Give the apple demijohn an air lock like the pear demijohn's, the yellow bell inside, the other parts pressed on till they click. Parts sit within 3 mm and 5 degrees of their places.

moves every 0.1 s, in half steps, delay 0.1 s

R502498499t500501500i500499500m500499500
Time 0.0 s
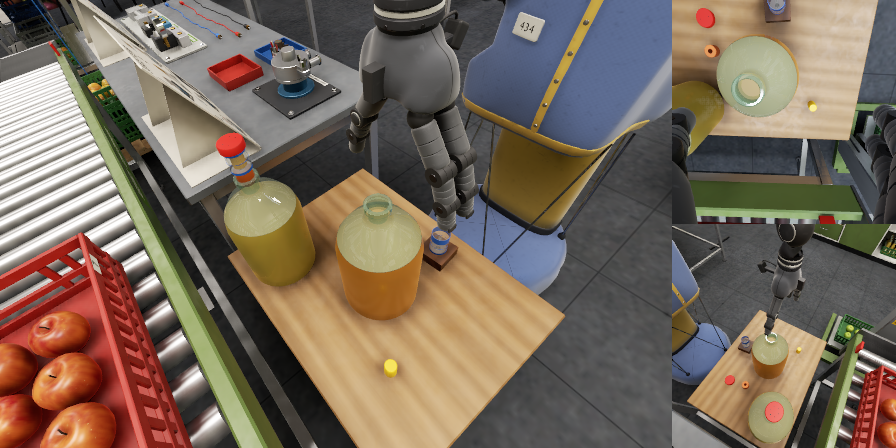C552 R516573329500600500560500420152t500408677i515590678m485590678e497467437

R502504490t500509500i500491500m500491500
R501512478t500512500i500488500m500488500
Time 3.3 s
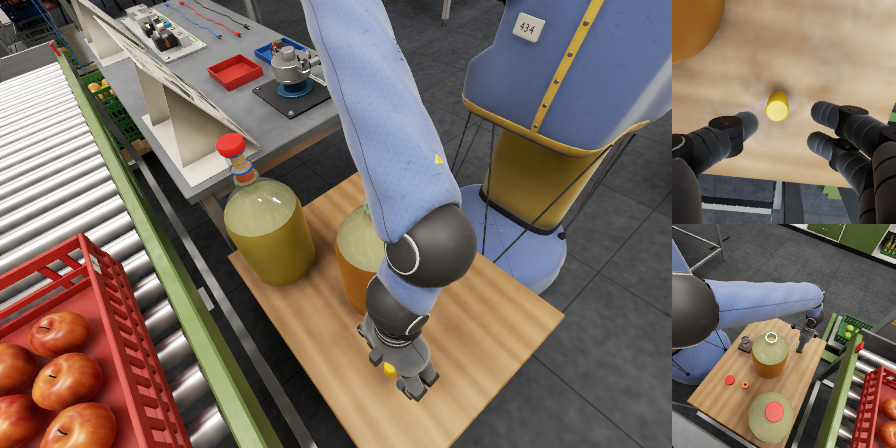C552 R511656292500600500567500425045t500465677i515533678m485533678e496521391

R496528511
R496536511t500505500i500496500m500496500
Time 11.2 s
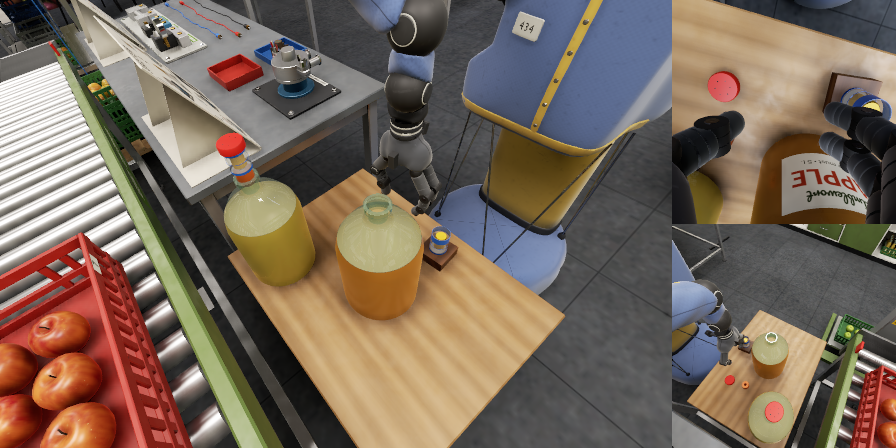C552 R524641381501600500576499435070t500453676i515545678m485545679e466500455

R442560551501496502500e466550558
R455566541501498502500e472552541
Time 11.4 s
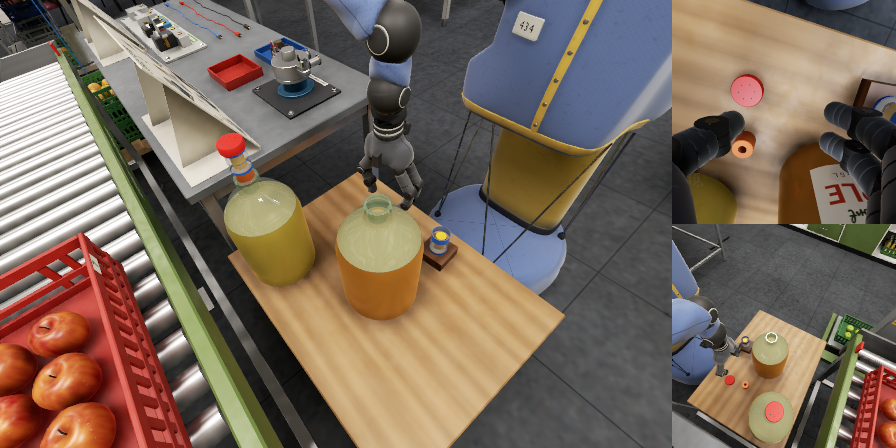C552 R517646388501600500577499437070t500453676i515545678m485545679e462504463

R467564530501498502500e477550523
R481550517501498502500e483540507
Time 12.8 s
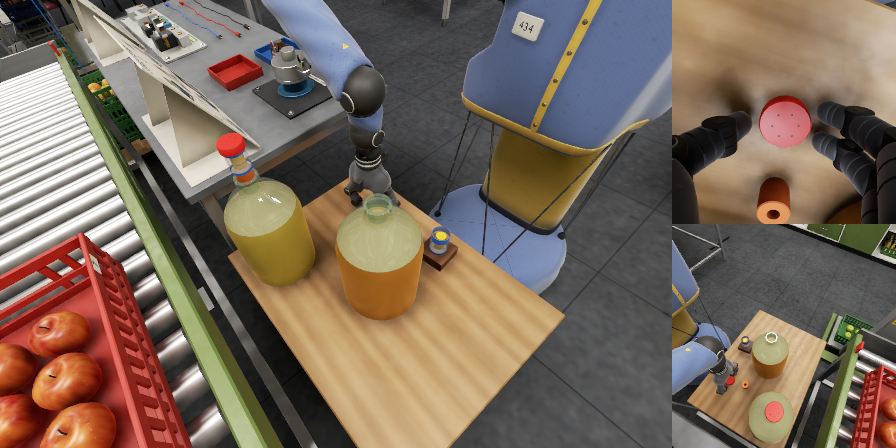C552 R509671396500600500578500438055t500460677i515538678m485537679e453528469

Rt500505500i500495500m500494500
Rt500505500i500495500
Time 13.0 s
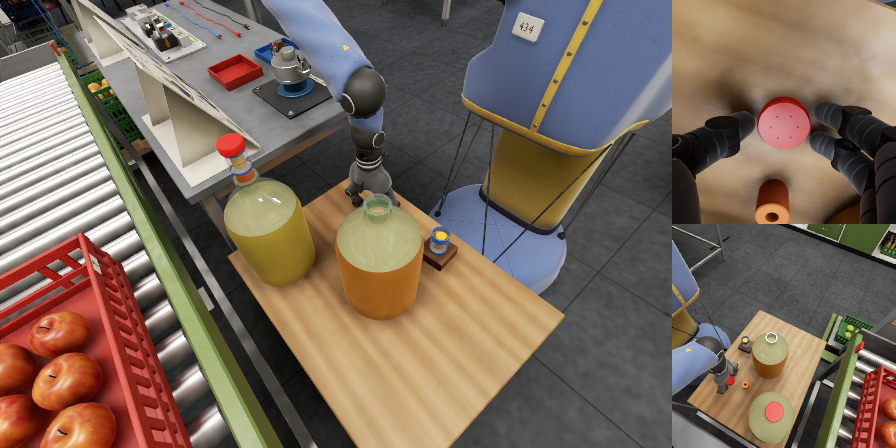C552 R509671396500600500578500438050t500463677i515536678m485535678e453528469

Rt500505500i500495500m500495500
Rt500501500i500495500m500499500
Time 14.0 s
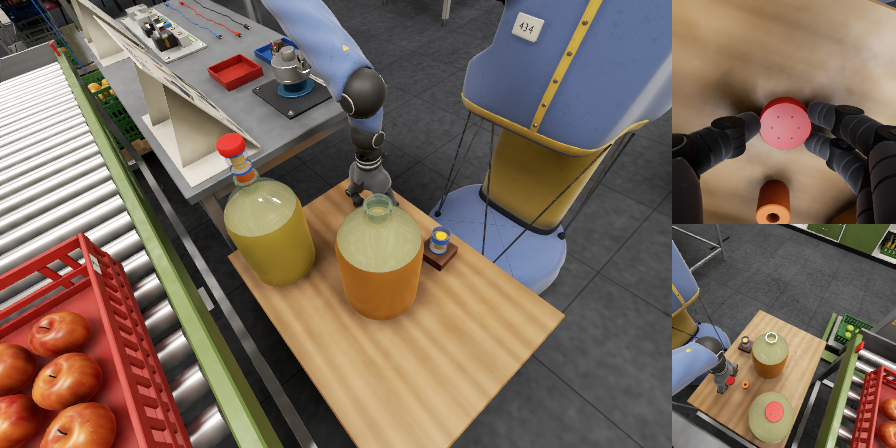C552 R508671396500600500578500438039t500468676i515530678m485530678e453528469

R517444488500498500500
R528432475500494500500e516450482
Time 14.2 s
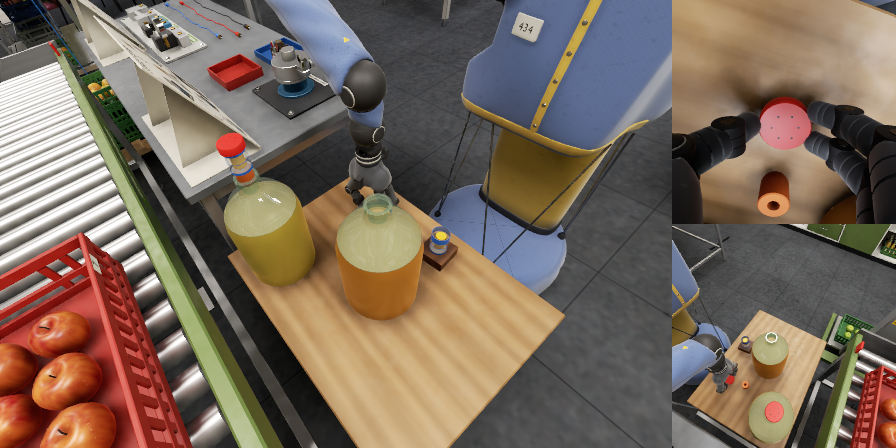C552 R509667396500600500578500438039t500468676i515529678m485530678e454526470

R541426458500492500500
R554426448500492500500
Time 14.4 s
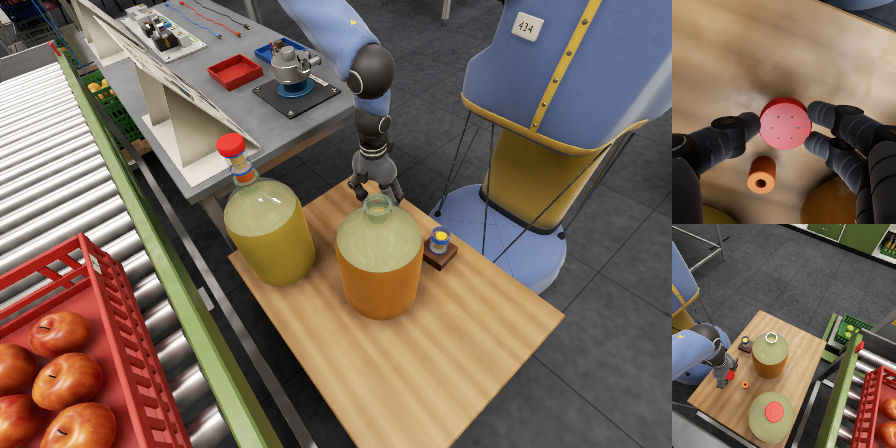C552 R512659392500600500580500440039t500468676i515529678m485530678e455521468

R561432445502492499500
R564436442502492499500e536452432
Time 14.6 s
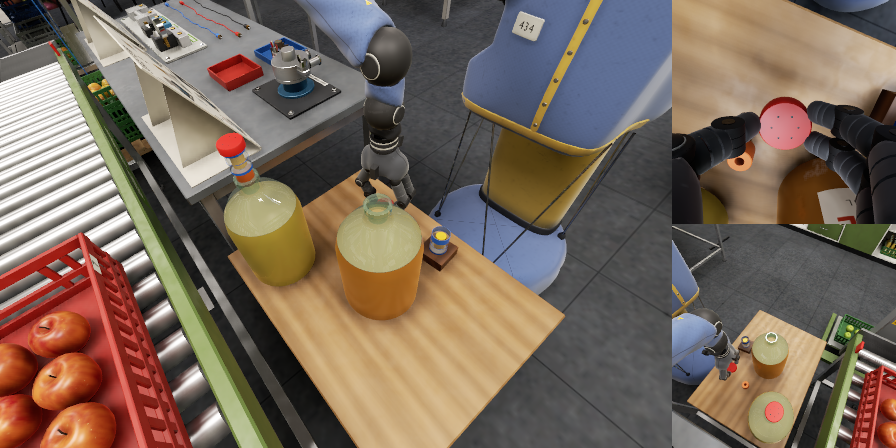C552 R518651386500600500582500442039t500468676i515529678m485530678e458515462

R566442436500490500500
R567448434500490500500
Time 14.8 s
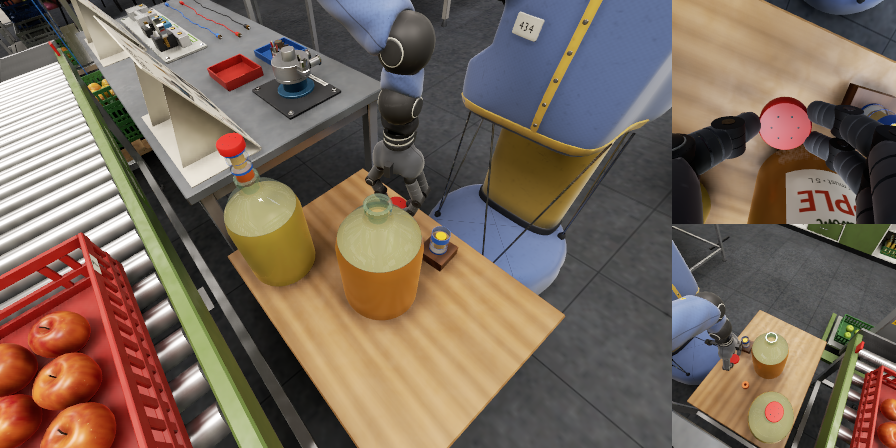C552 R525645380500600500584500445039t500468676i515529678m485530678e462510454

R568462431500492500500e538478422
R570478430500492500500e540486417
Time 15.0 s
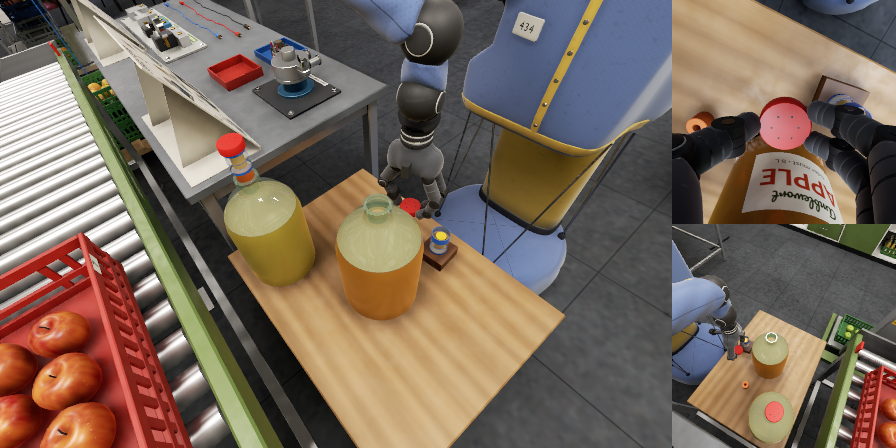C552 R532640373500600500585500448039t500468676i515529678m485530678e467505446

R565500435500492500500e536504417
R552518445499494498500e526518430
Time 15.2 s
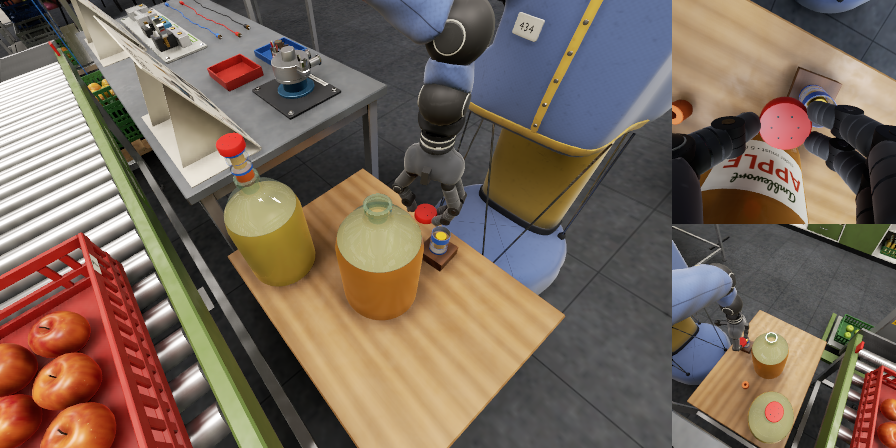C552 R539638365499600500587501451039t500468676i515529678m485530678e472503436

R532526464e512526453
R517526484
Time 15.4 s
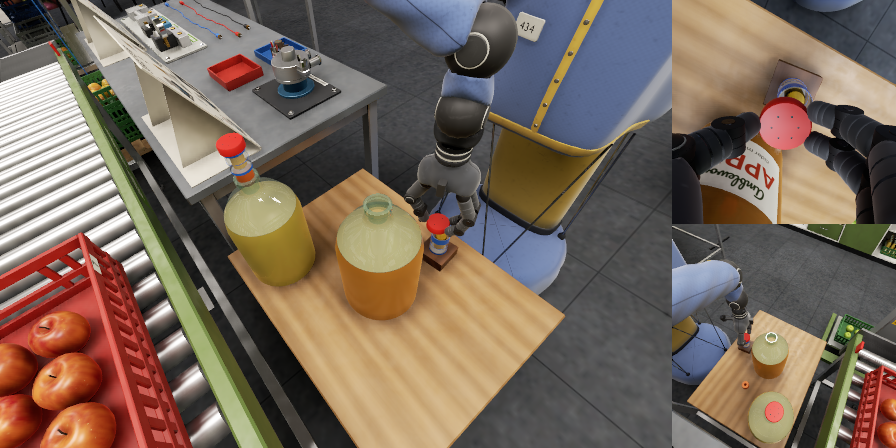C552 R544641360500600501588500452039t500468676i515529678m485530678e475504428

R508516494
R504504498
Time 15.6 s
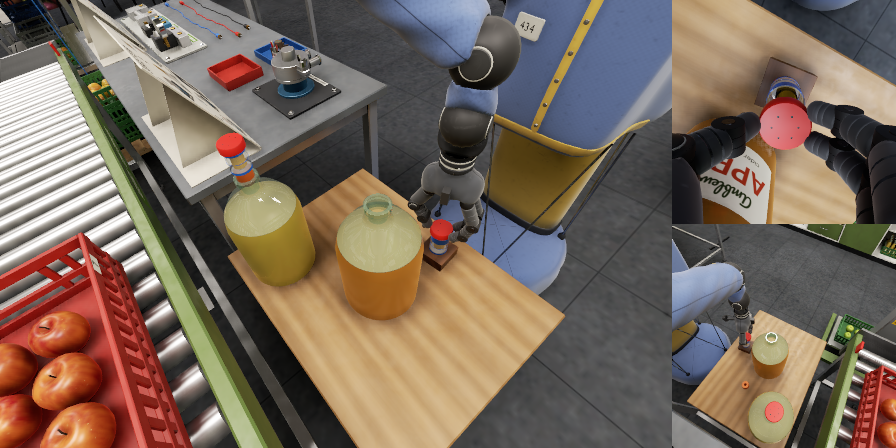C552 R545644359500600501588500452039t500468676i515529678m485530678e476507424

hold
hold
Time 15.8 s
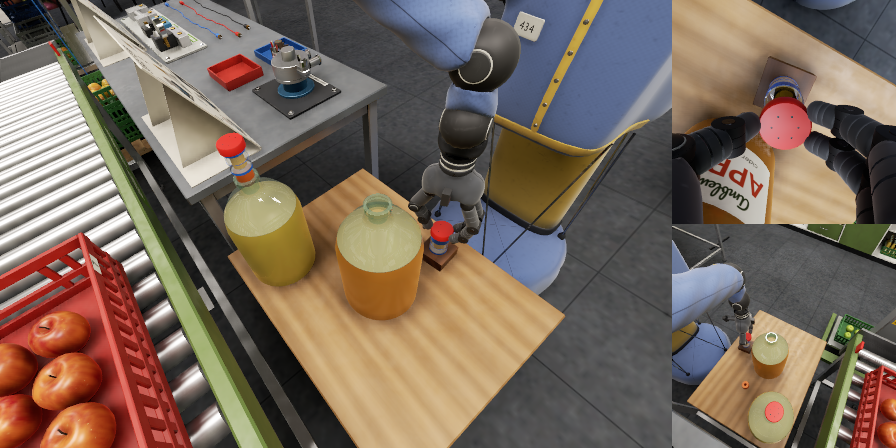C552 R545644358500600500588500452039t500468676i515529678m485530678e476508424

R503504507
R506508515
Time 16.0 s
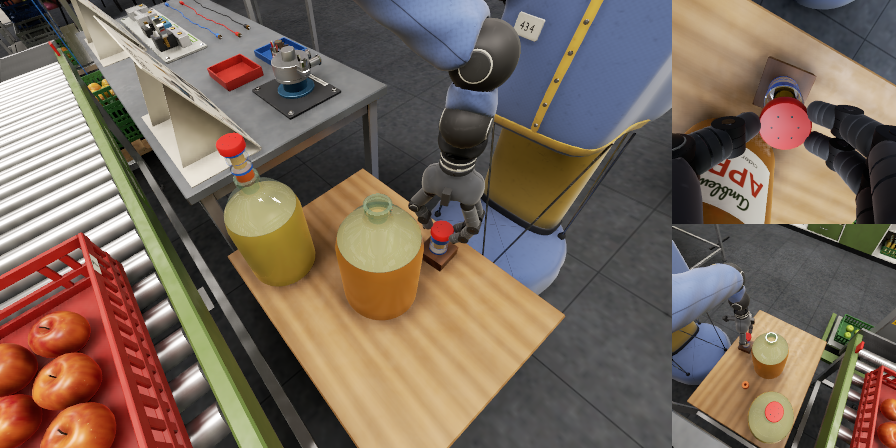C552 R545644358500600500588500452039t500468676i515529678m485530678e476508424

R508510514
R506510508
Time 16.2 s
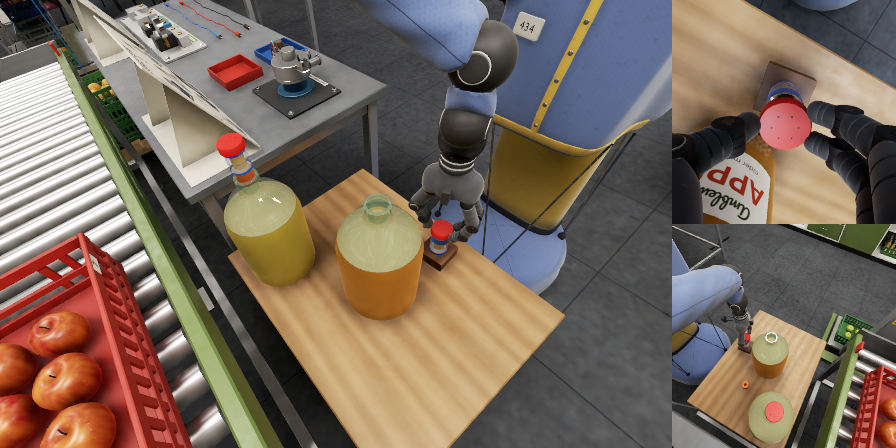C552 R546646360500600500588500452039t500468676i515529678m485530678e475508424

R504512505
R503512501
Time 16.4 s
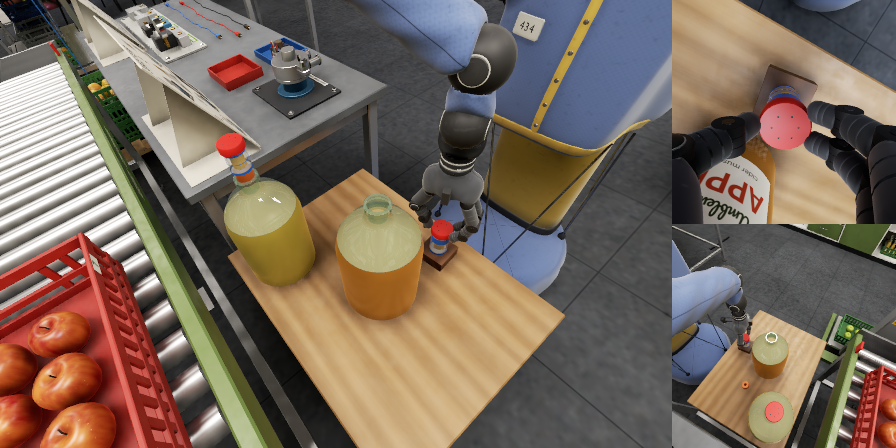C552 R546647361500600500588500452039t500468676i515529678m485530678e475509424

R502512499
R502512499
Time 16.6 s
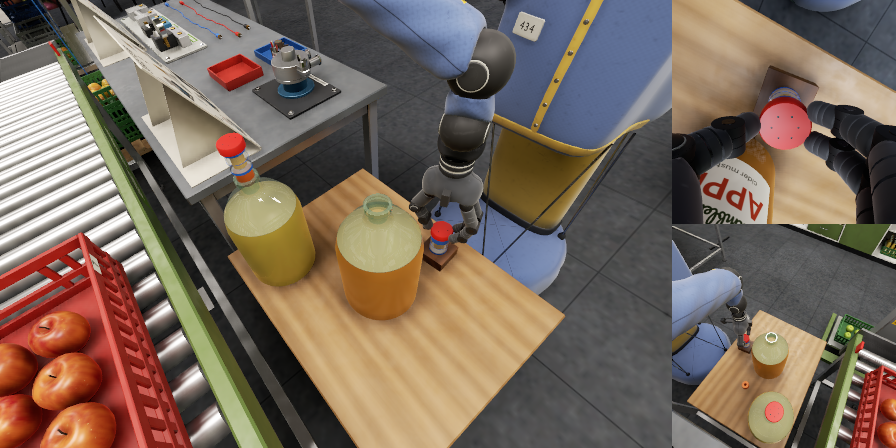C552 R546649361500600500588500452039t500468676i515529678m485530678e475511423

R503512501
R503510501
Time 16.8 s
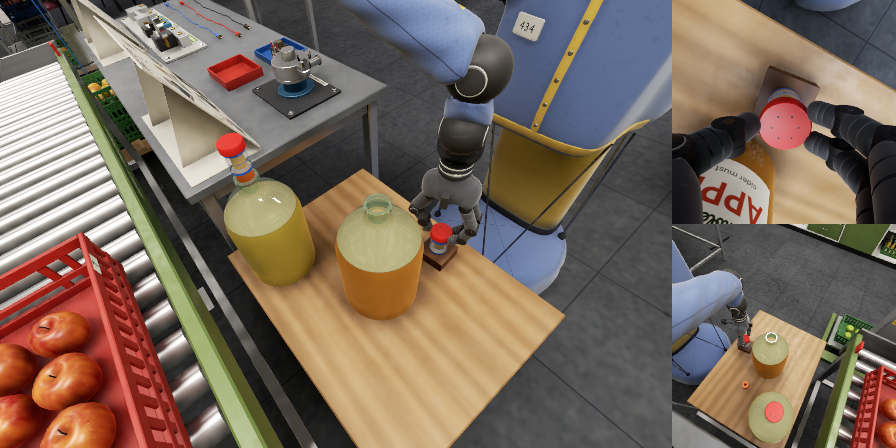C552 R546650361500600500588500452039t500468676i515529678m485530678e474512423

R502508499
R502508499
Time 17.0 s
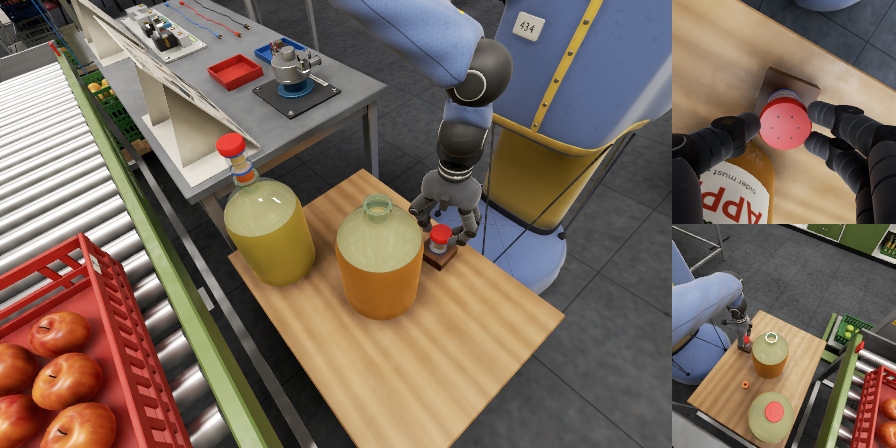C552 R546651361500600500588500452039t500468676i515529678m485530678e474513423

R502510499
R502514499
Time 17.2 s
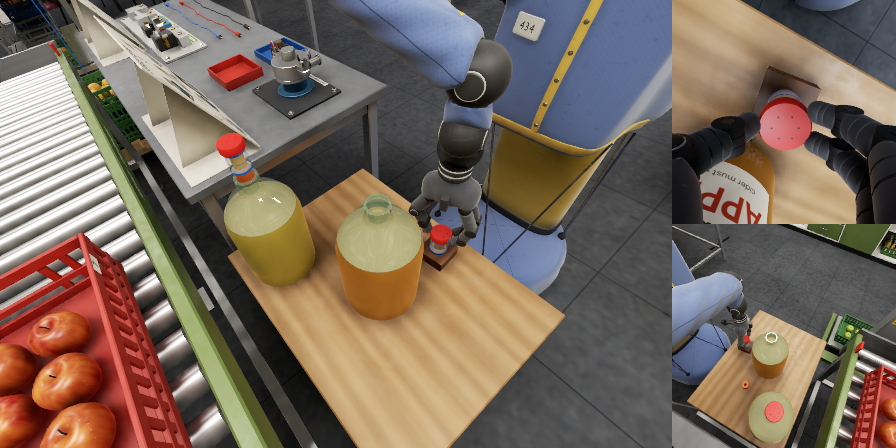C552 R546651361500600500588500452039t500468676i515529678m485530678e474513422

hold
R501510502
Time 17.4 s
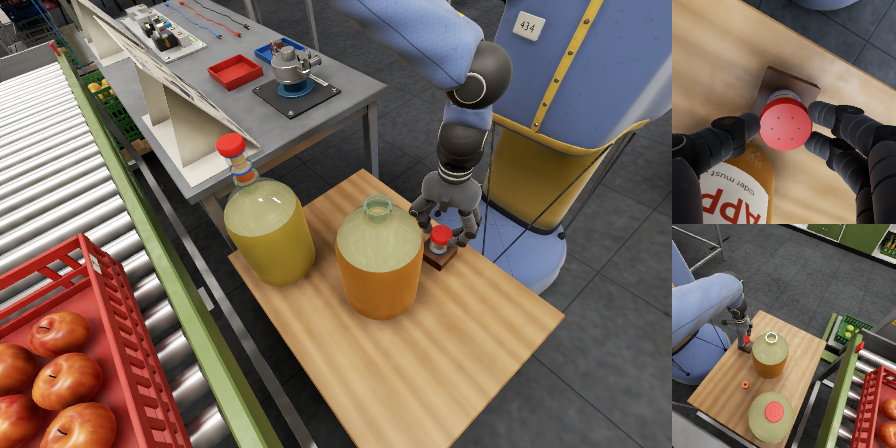C552 R547652361500600500588499452039t500468676i515530678m485530678e474514422

hold
hold
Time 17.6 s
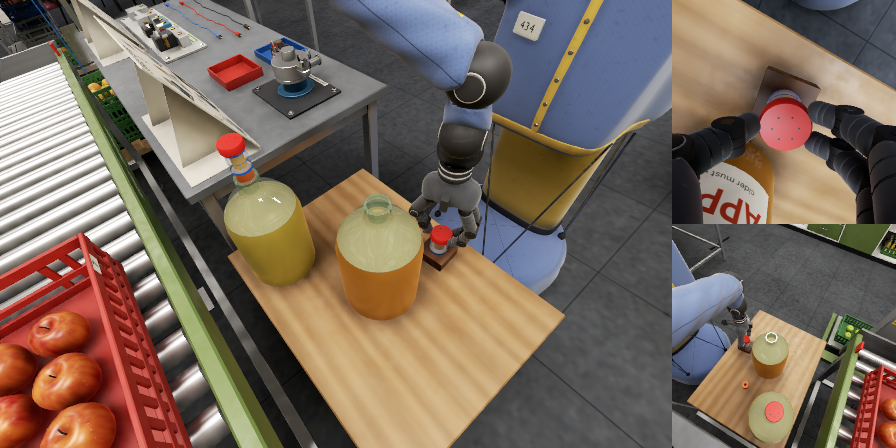C552 R546652361500600500588499452039t500468676i515530678m485530678e474514422

R501514502t500520494i500484496m500484496
R500516500t500507498i500495499m500494499
Rt500499500i500501500m500501500
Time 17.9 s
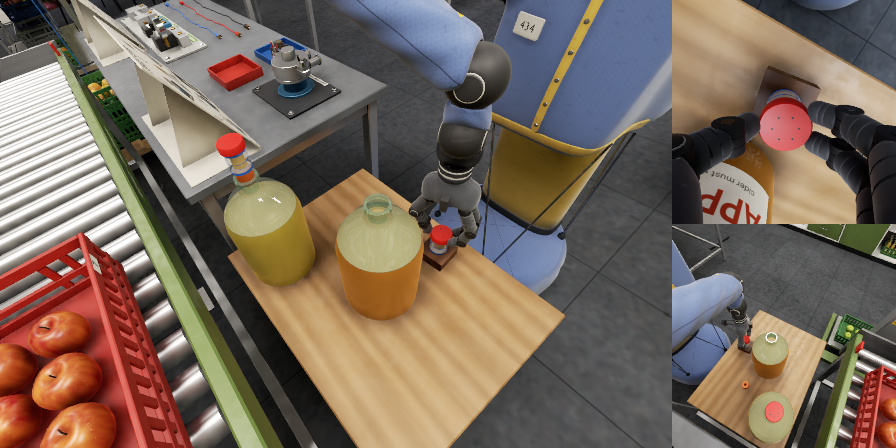C552 R546652361501600500588499452039t500468676i515530678m485530678e474514422

Rt500498500i500502500m500502500
R503510501t500497500i500503500m500503500
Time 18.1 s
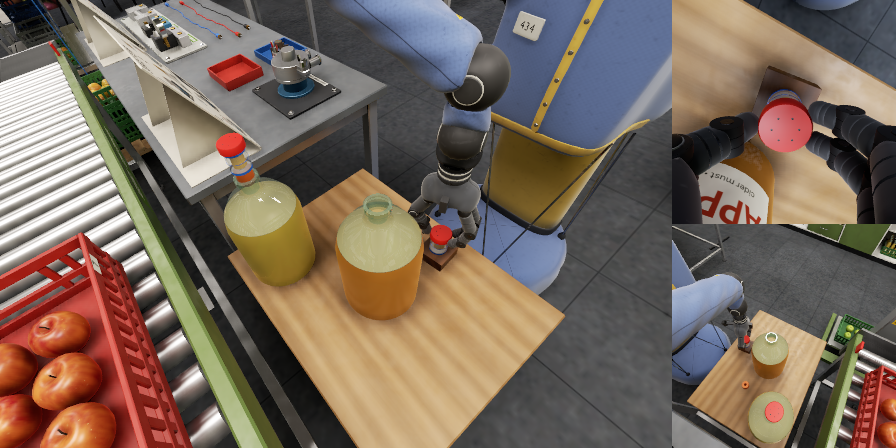C552 R546653361501600500588499452042t500466676i515531678m485531678e474515422

Rt500496500i500504500m500504500
Rt500492500i500509500m500509500
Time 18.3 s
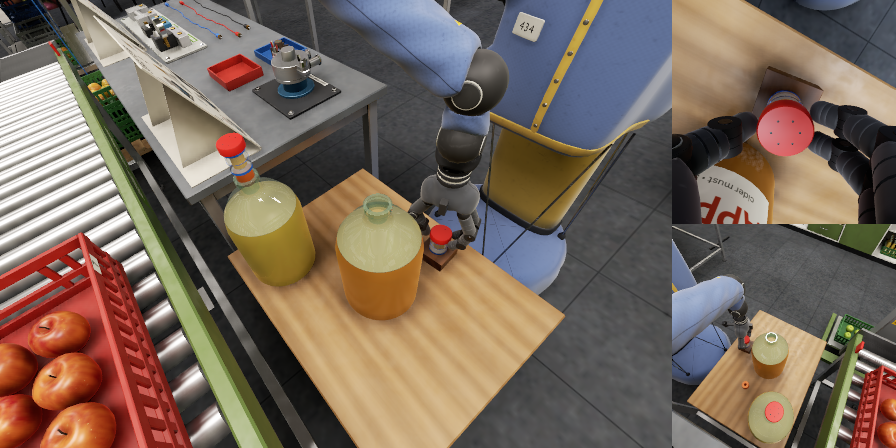C552 R546654361501600500588499452046t500465676i515533678m485533678e474516422

Rt500494501m500507500
Ri500505500
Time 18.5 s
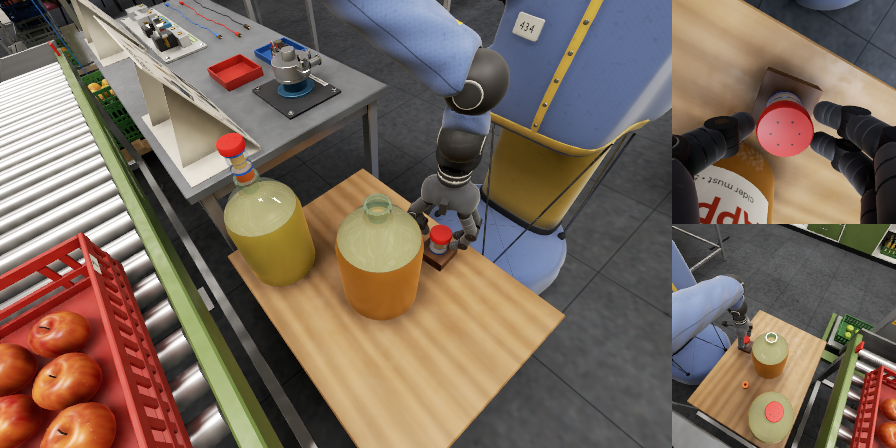C552 R546654361500600500588500452054t500461676i515537678m485537678e474515421

hold
R502506499t500505500i500495500m500495500e503502497
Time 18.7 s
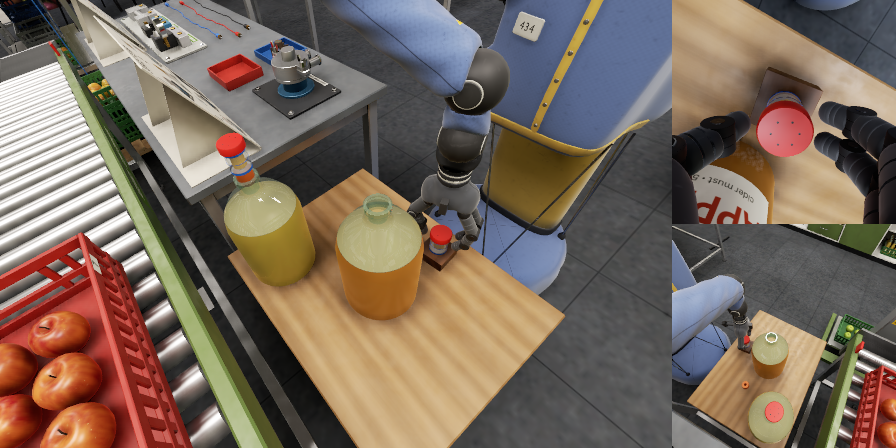C552 R546654361500600500588500452059t500458677i515540678m485540678e474515421

R502520499m500495500
R502530499t500505500
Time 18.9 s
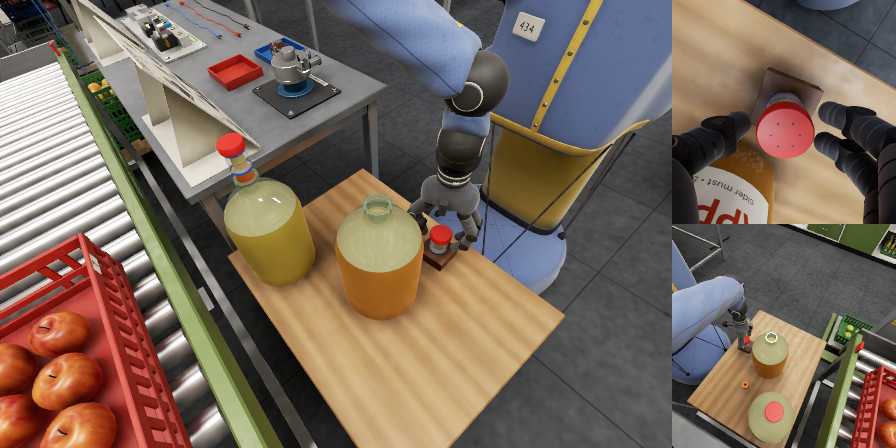C552 R546655361500600500588500452056t500460677i515538678m485538678e474515421

R502534499t500505500i500495500m500495500
R503530501t500505500i500495500m500495500
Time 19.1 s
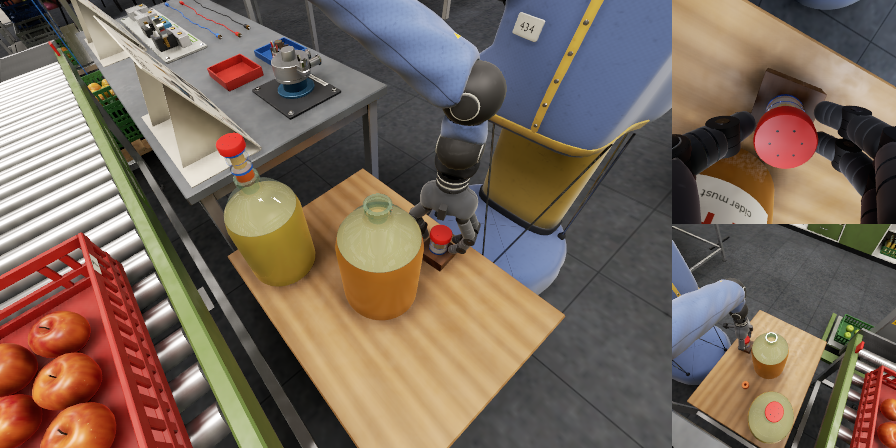C552 R546659361500600500588500452050t500463677i515536678m485536678e474518420

R503520501t500505500i500495500m500495500
R502510499t500505500i500495500m500495500
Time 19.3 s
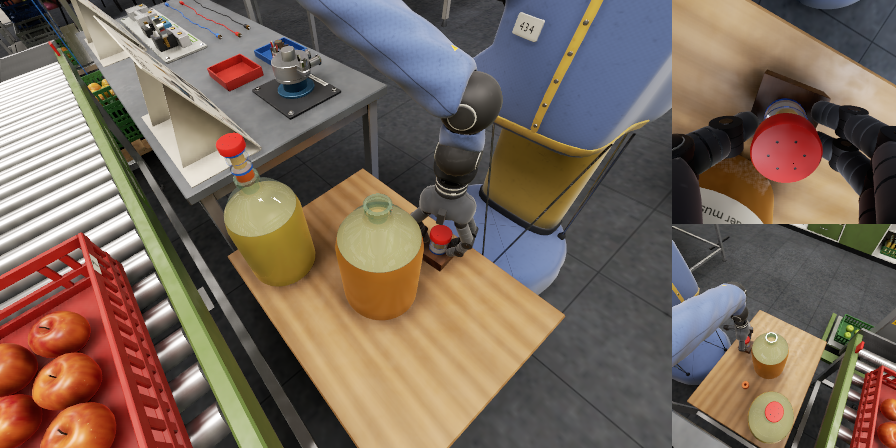C552 R546662361500600500588500452044t500466677i515533678m485532678e474521419

Rt500505500i500495500m500495500
Rt500505500i500495500m500495500
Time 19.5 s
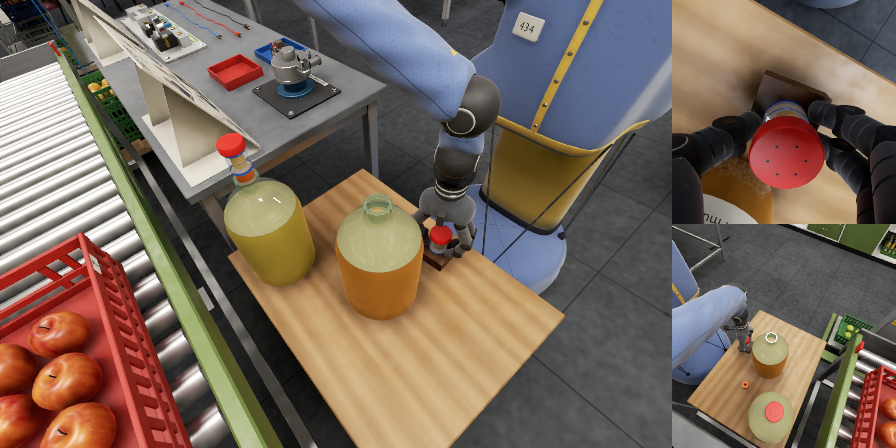C552 R546663361500600500588500452038t500469677i515530678m485530678e473522418

Rt500500501i500495500m500500501
Rt500505498i500497499m500497499
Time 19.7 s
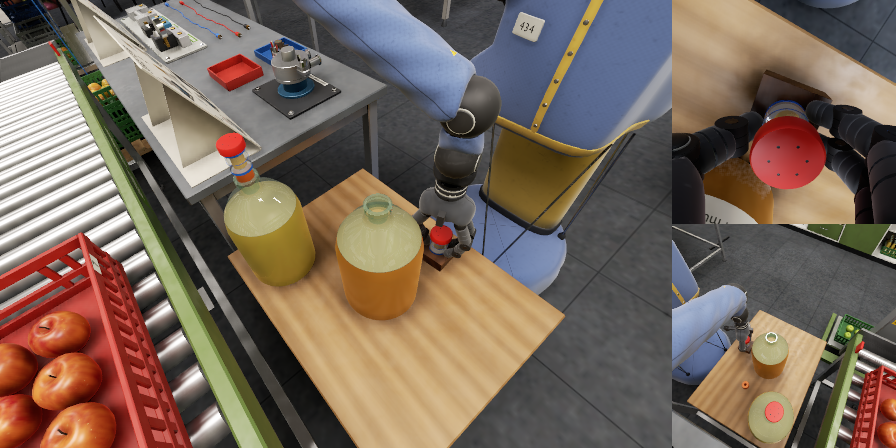C552 R546663361500600500588500452035t500470677i515528678m485528678e473522418

Rt500516495i500490497m500489497
Rt500525490i500484494m500482494
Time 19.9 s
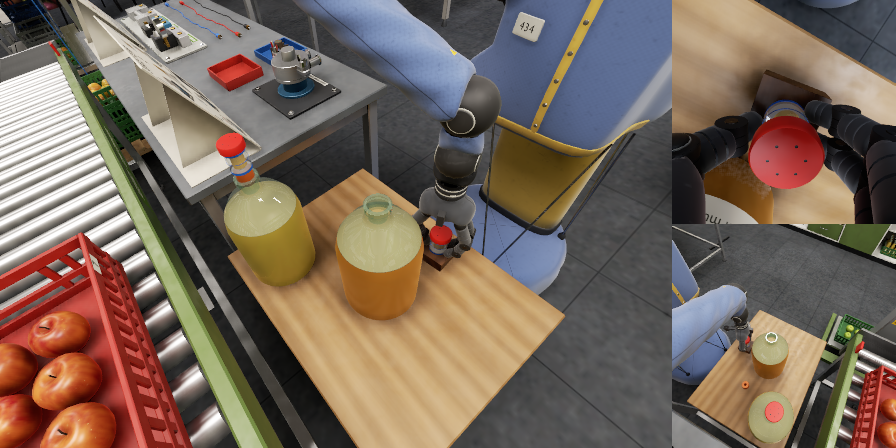C552 R546663361500600500588500452035t500470677i515528678m485528678e473522419

Rt500519493i500486495m500485495
Rt500519493i500484495m500484495
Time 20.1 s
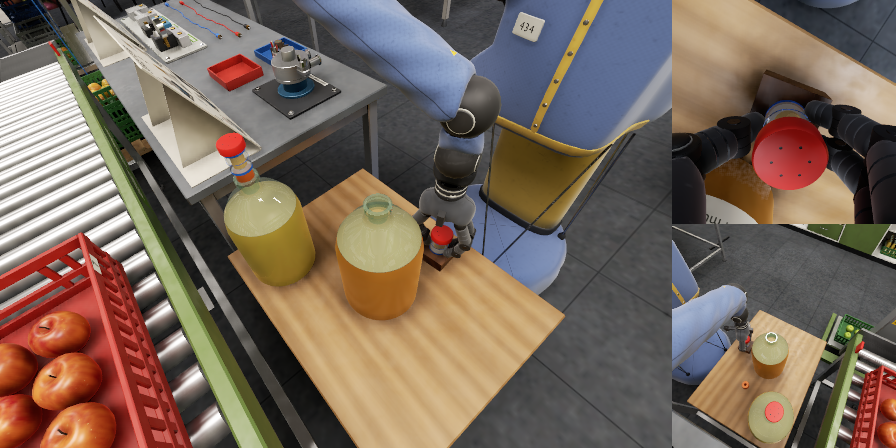C552 R546663361500600500588500452032t500473676i515527678m485528678e473522419

Rm500483495
Rt500520493
R503490501i500483495m500482495
R503476501t500521492m500482494
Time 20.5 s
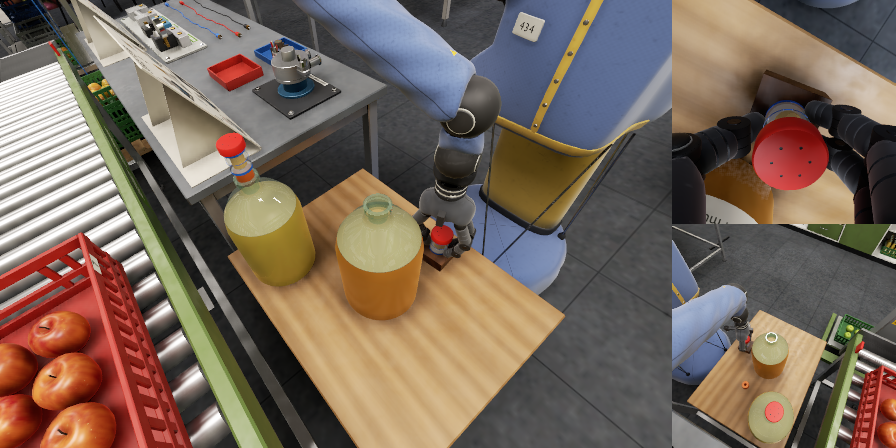C552 R546663361500600500588500452032t500473676i515527678m485528678e473522418

R502456499e506466513
R502440499501498502500t500522492i500482494m500481494
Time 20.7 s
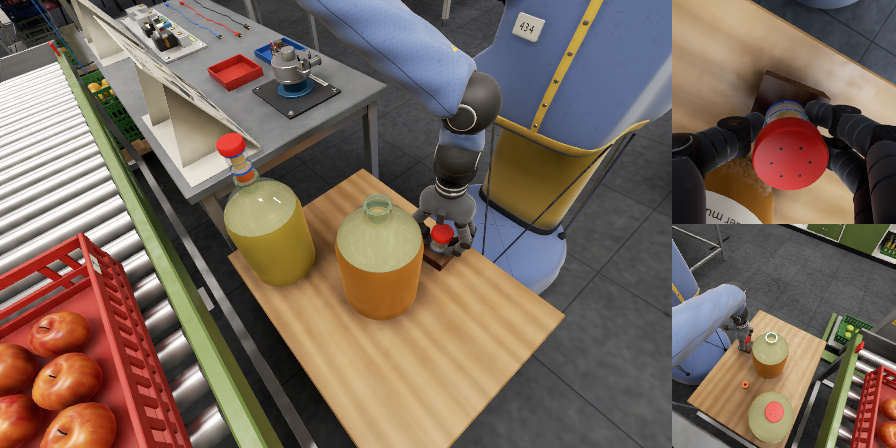C552 R546661361500600500588500452032t500473676i515527678m485527678e473520419

R493432503500494500500
R476436510500490500500t500524491i500480494m500480494
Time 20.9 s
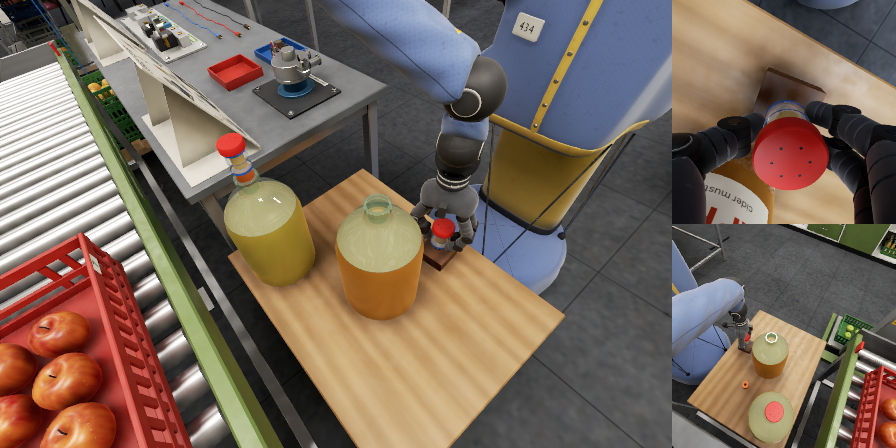C552 R546655361500600500588500453032t500473676i515527678m485527678e475515421

R452444521500484500500t500526490i500479493m500478493
R431452528502476499500e477462582
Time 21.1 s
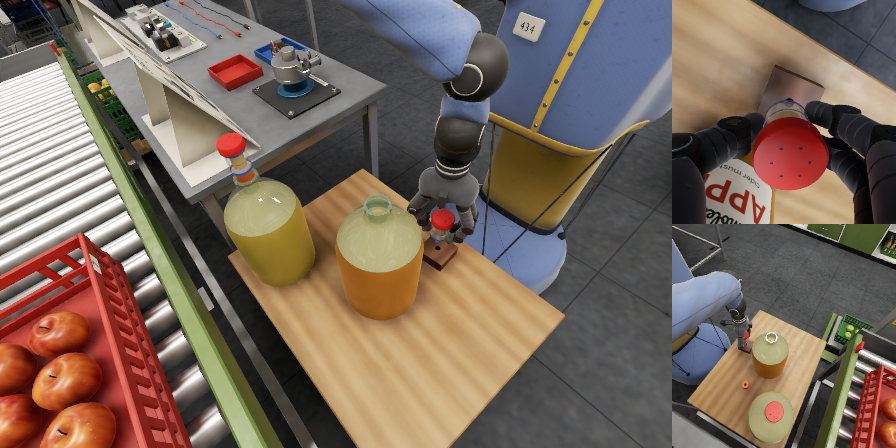C552 R544648362500600499590500456032t500473676i515527678m485527678e473510426

R418464531502470499500e475470587
R411478532501468502500e472484586
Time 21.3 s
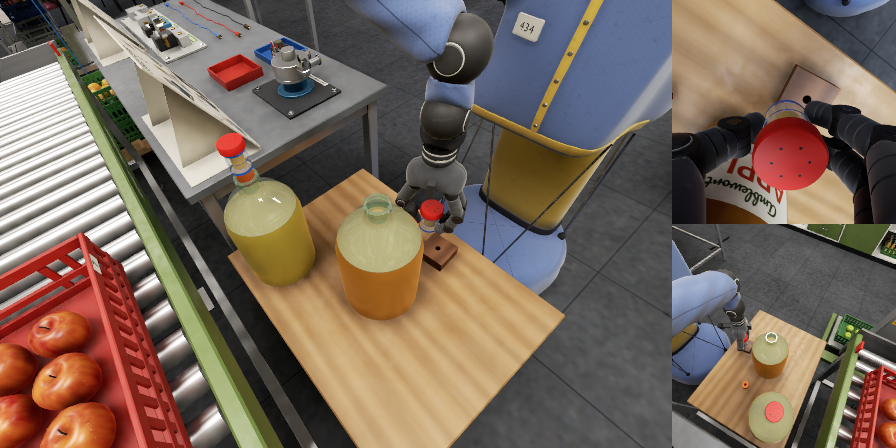C552 R537643365500600500593499464031t500473676i515527678m485527678e471506435

R409492531501468502500e471498580
R406502530501468502500e472502577
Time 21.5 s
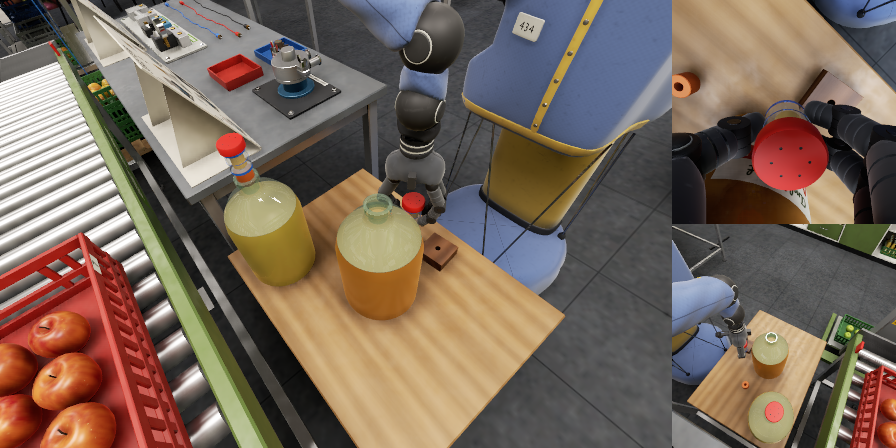C552 R527641369501600500597499476031t500473676i515527678m485527678e468504445

R405510528501468502500e476508569
R408516525501470502500e478514560
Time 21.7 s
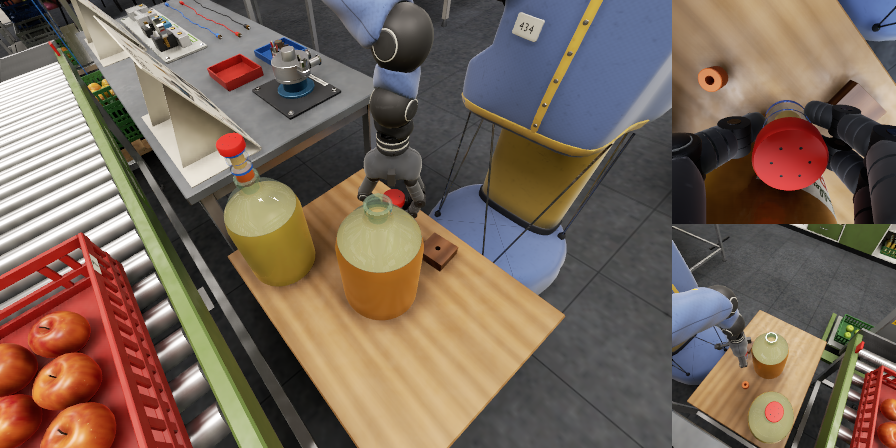C552 R517641372501600500599499488031t500473676i515527678m485527678e465504453

R416522517501474502500e480518546
R429528511501478502500e483522531
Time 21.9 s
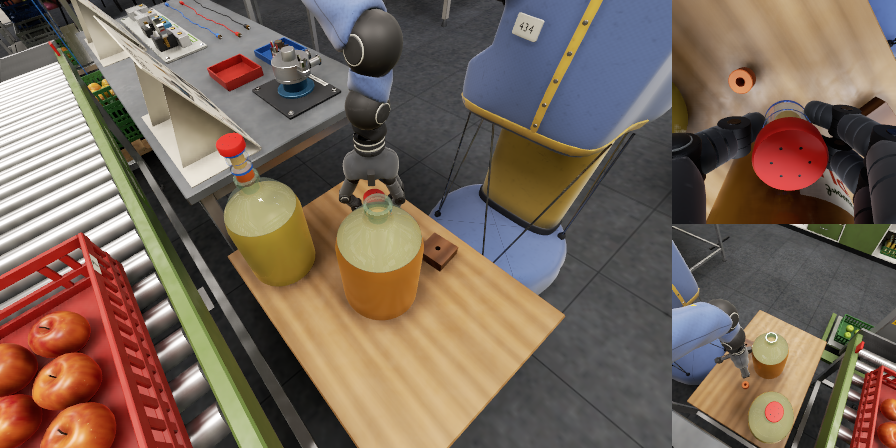C552 R506643375501600500600499499031t500473676i515527678m485527678e463505460

R449532509501484502500e486524517
R472532506499492503500e490522507
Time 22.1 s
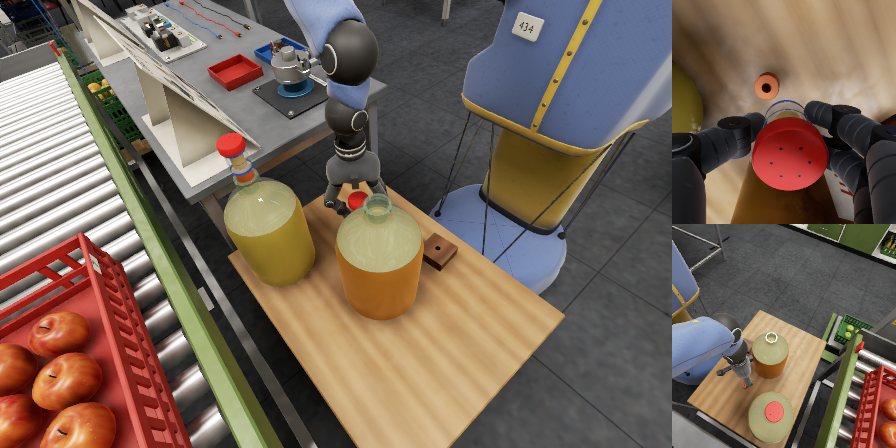C552 R498646376501600500600499508031t500473676i515527678m485527678e461507463

R492522501
R500508500
